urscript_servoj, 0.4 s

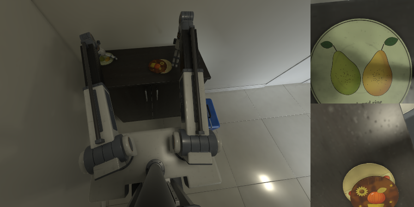R joints 7 104 197 0 -104 -163, 644 -241 98, -1 1 -100, -91 41 1, 126, tips 0 -92 134, 12 91 136, -12 91 135. L joints 14 93 275 7 -73 67, 812 338 1, 36 -2 -93, -14 -99 -3, 126, tips 0 100 128, 12 -98 132, -12 -98 131. Torso joints 685. Camera 24 -7 635, 44 -5 -90, -11 -99 0
servoj([0.1218, 1.8136, 0.197, 0.0077, -1.8185, -2.8364]) # right
rq_move(0) # right
set_thumb([0.000, -0.092, 0.134]) # right
set_index([0.012, 0.091, 0.136]) # right
set_middle([-0.012, 0.091, 0.135]) # right
servoj([0.2516, 1.6219, 0.275, 0.1136, -1.2684, 1.1614]) # left
rq_move(0) # left
set_thumb([0.000, 0.100, 0.128]) # left
set_index([0.012, -0.098, 0.132]) # left
set_middle([-0.012, -0.098, 0.131]) # left
set_torso([0.685])

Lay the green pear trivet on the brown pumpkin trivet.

set_middle([-0.012, 0.092, 0.135]) # right
servoj([0.2514, 1.6294, 0.276, 0.1132, -1.2761, 1.1626]) # left
set_thumb([0.000, 0.084, 0.140]) # left
set_index([0.012, -0.083, 0.141]) # left
set_middle([-0.012, -0.083, 0.141]) # left
